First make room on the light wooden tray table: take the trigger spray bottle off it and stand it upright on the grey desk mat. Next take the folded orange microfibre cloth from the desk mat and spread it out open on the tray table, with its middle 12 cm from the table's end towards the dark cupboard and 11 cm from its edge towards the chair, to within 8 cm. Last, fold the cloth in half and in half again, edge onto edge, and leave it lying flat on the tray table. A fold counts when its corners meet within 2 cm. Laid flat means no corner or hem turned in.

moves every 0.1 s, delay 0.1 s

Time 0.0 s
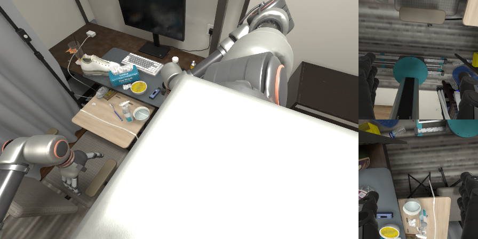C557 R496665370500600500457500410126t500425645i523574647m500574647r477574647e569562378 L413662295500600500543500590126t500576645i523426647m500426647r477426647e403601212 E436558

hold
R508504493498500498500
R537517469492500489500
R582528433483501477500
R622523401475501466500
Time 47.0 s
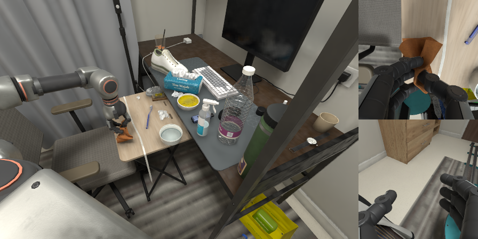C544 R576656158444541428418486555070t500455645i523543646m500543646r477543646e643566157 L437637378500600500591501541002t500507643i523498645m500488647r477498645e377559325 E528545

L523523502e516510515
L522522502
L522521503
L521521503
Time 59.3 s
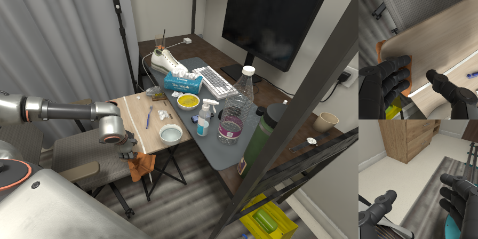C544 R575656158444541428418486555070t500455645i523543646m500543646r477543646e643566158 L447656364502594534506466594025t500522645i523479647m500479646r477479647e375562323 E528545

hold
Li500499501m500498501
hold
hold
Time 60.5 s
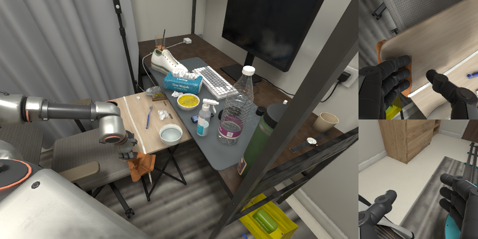C544 R575656158444541428418486555070t500455645i523543646m500543646r477543646e643566158 L447656364502594534506466594025t500522645i523479646m500479647r477480647e375562323 E528545

hold
Lm500498501
hold
hold
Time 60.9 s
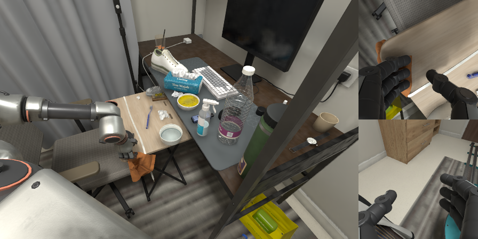C544 R575656158444541428418486555070t500455645i523543646m500543646r477543646e643566158 L447656364502594534506466594025t500522645i523479646m500479647r477480647e375562323 E528545

hold
hold
L496502504500493500500i500499501
L492502508500486500500
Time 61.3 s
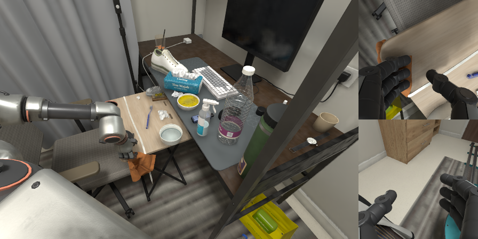C544 R575656158444541428418486555070t500455645i523543646m500543646r477543646e643566158 L447656364502594534506466594025t500522645i523479646m500479647r477480647e375562323 E528545

L489502511500483500500m500498501
L487502512500483500500
L486502513500482501500
L484502514500482501500
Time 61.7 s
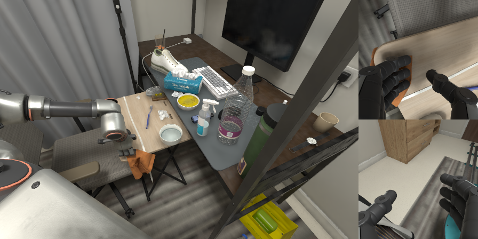C544 R575656158444541428418486555070t500455645i523543646m500543646r477543646e643566158 L443656367495594533485467593025t500522645i523480647m500479647r477479647e376563324 E528545

L484502515501483500500
L485502513501485500500
L490502508500491501500
hold
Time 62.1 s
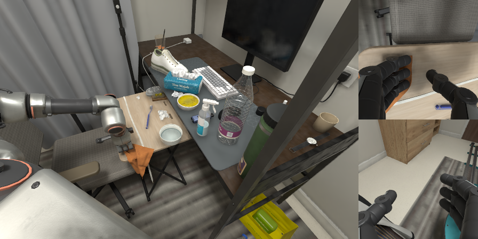C544 R575656158444541428418486555070t500455645i523543646m500543646r477543646e643566158 L436656373487594531462466586025t500522645i523480647m500479647r477479647e377563325 E528545

L498502502i500498500
hold
hold
hold
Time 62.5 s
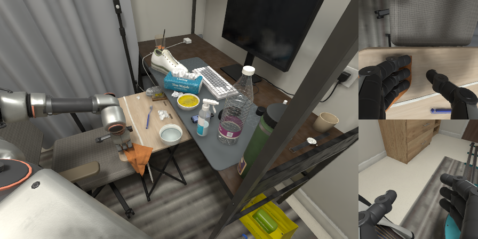C544 R575656158444541428418486555070t500455645i523543646m500543646r477543646e643566158 L435656374485594530460467585025t500522645i523479647m500479647r477479647e377563325 E528545

hold
hold
Lr500501500
hold
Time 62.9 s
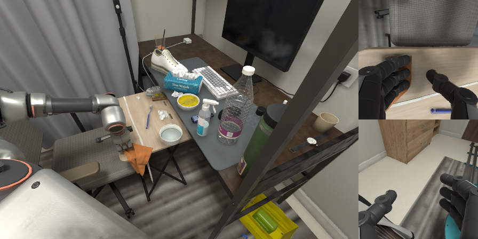C544 R575656158444541428418486555070t500455645i523543646m500543646r477543646e643566158 L435656374485594530460467585025t500522645i523479646m500479647r477479647e377563325 E528545

hold
Li500499501
hold
hold
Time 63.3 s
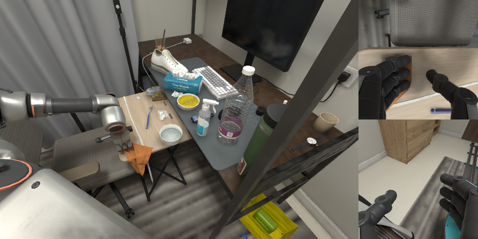C544 R575656158444541428418486555070t500455645i523543646m500543646r477543646e643566158 L435656374485594530460467585025t500522645i523479646m500480647r477480647e377563325 E528545

L495502510
L491502519
L489502523
L488502523r500499500
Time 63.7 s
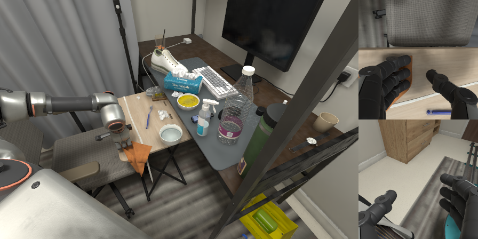C544 R575656158444541428418486555070t500455645i523543646m500543646r477543646e643566158 L434656377485594530460467585025t500522645i523479647m500480647r477480647e377563325 E528545

L489502522i500499500
L491502519
L494502512
hold
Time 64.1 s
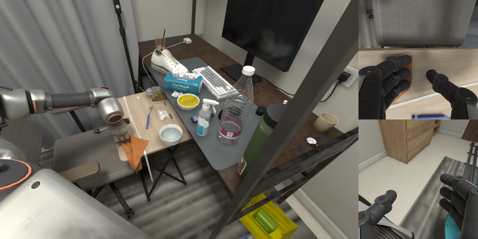C544 R575656158444541428418486555070t500455645i523543646m500543646r477543646e643566158 L429656386485594530460467585025t500522645i523480647m500480647r477479646e378563326 E528545

L499502502501500500500
hold
Lm500498500
hold
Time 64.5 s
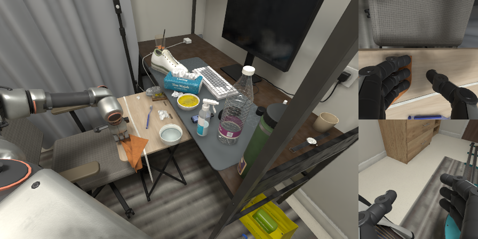C544 R575656158444541428418486555070t500455645i523543646m500543646r477543646e643566158 L429656387485594530460466585025t500522645i523479647m500480647r477479646e378563326 E528545

hold
Lr500500501
hold
L500496500t500505500i500493501m500493501r500494501
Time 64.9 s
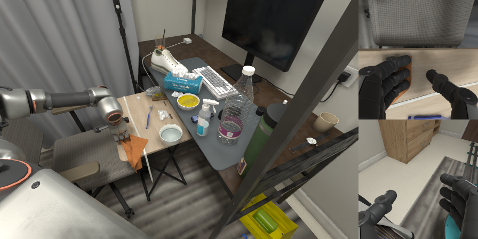C544 R575656158444541428418486555070t500455645i523543646m500543646r477543646e643566158 L429656387485594530460466585025t500522645i523480646m500479646r477480647e378563326 E528545

L500485500t500511500i500486500m500485501r500487500
L501477500500504501500t500516500i500483500m500482500r500482500
L502478500499511502500t500519500i500483500m500483500r500482500
L504485499498517504500t500520500i500483500m500484500r500482500
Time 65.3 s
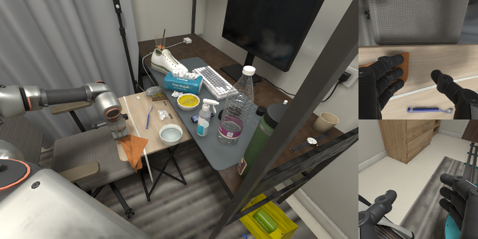C544 R576656158444541428418486555070t500455645i523543646m500543646r477543646e643566158 L429649387486594531464466587050t500532645i523466647m500465647r477467647e376561324 E528545

L506494499497522505500t500520500i500483500m500484500r500482500
L506499499497526505500t500519499i500483499m500484499r500483499
L506501499498527505500m500489499r500489499
L506501498498526506500e501496502
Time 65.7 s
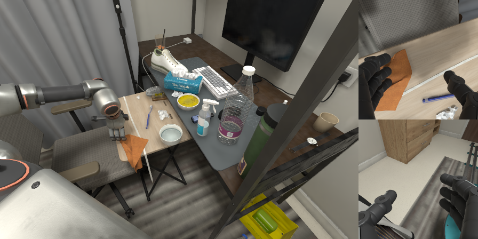C544 R576656158444541428418486555070t500455645i523543646m500543646r477543646e643566157 L431647386490594531499468595090t500554645i523446647m500446647r477446647e375560323 E528545

L506501498497526506500t500504500
L507501499497527505500i500499500
L506502498497527505500
L506501498498526506500
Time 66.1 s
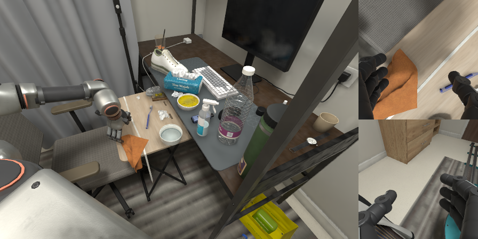C544 R575656158444541428418486555070t500455645i523543646m500543646r477543646e643566157 L434647386495595531539474588099t500559645i523442646m500443646r477443647e375559324 E528545

L506501498498526506500
L506501498497527505500
L506501499497527505500
L506501499497526506500
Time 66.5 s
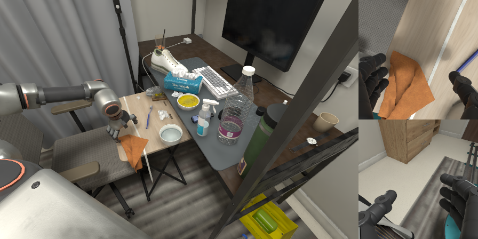C544 R575656158444541428418486555070t500455645i523543646m500543646r477543646e643566157 L437648385499596528573481566099t500560645i523442646m500443646r477443647e376559324 E528545

L507501498497526506500
L507500498497527505500
L506500499498527505500
L506501499498526506500
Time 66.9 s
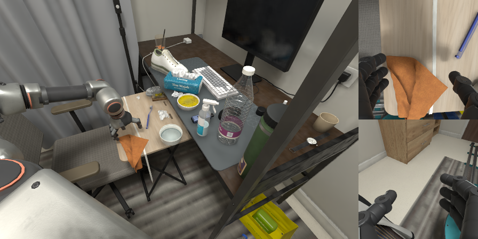C544 R575656158444541428418486555070t500455645i523543646m500543646r477543646e643566157 L440648384501597524594491533099t500560645i523442646m500443646r477443647e377560325 E528545

L507501499497526506500
L507501499497526505500
L506501499498526505500
L505501499498523505500
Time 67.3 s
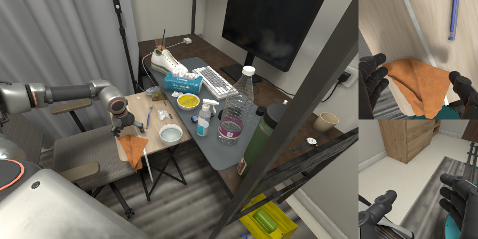C544 R575656158444541428418486555070t500455645i523543646m500543646r477543646e643566157 L443649384502598520600499494099t500560645i523442646m500443646r477443647e379561327 E528545

L504500499498517504500
L503500499499511502500
hold
L501500500500501500500
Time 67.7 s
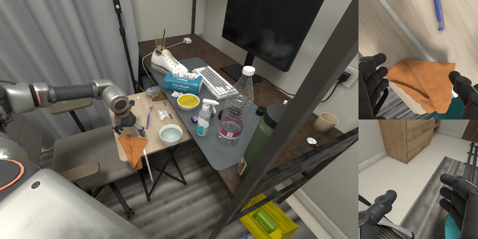C544 R575656158444541428418486555070t500455645i523543646m500543646r477543646e643566157 L444649383501598517596504471099t500560645i523442646m500443646r477443647e380562328 E528545

hold
hold
hold
L499508500t500499500i500501500
L499516500500501501500
